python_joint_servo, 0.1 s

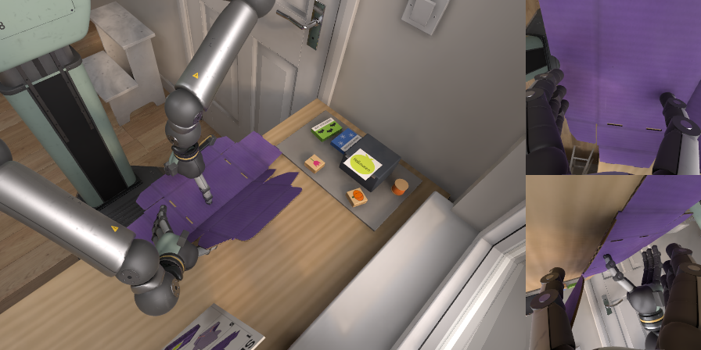R joints 77 -2 -133 31 -34 79 -47, 548 30 841, -54 59 -60, -83 -48 28, 126, tips 0 -76 145, 23 74 147, 0 74 147, -23 74 147. L joints 84 29 -113 106 -67 -8 -12, 421 127 804, -8 -1 -100, 100 5 -8, 126, tips 0 73 145, 23 -70 146, 0 -71 147, -23 -70 147. Torso joints 764. Base. Camera 904 -109 1608, -38 41 -83, 69 72 5
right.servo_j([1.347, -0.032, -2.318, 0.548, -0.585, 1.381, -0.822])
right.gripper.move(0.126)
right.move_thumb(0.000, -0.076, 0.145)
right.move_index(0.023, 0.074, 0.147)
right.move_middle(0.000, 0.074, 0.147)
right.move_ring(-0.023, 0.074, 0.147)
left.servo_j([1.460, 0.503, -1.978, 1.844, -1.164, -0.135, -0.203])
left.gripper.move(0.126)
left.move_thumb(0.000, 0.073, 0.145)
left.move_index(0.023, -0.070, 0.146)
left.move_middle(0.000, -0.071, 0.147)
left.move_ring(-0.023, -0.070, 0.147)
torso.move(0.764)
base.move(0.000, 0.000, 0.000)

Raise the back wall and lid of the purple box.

right.servo_j([1.317, -0.050, -2.350, 0.487, -0.544, 1.416, -0.803])
right.move_index(0.023, 0.073, 0.147)
left.servo_j([1.445, 0.484, -1.980, 1.776, -1.173, -0.049, -0.253])
left.gripper.move(0.111)
left.move_thumb(0.000, 0.061, 0.149)
left.move_middle(0.000, -0.070, 0.147)
torso.move(0.763)
